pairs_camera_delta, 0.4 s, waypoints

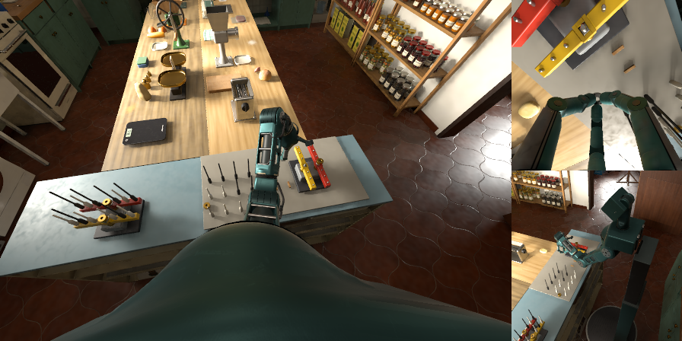R 110 -69 795, 0 53 85, -84 47 -29, 9, tips 0 -11 151, 12 7 151, -12 7 151. Base. Camera 774, 0 -53 -85

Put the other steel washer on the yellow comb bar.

position x=+83 y=+16 z=-20 rotation rx=-0.3 ry=+4.8 rz=+7.2 grip=-9 thumb thumb_x=+0 thumb_y=+2 thumb_z=-1 index index_x=-5 index_y=-3 index_z=-2 middle middle_x=+5 middle_y=-3 middle_z=-2 | base forward=+0 left=+0 turn_left=+0.0
